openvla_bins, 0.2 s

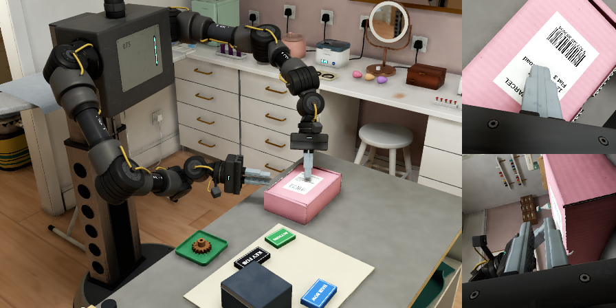R 103 72 1531, 98 12 -16, -3 88 48, 13. L 230 60 1568, -5 100 -6, -99 -4 12, 0. Base. Camera 881, -2 -88 -47

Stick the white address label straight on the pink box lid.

128 128 128 128 128 128 31 127 135 130 128 128 128 0 128 128 128
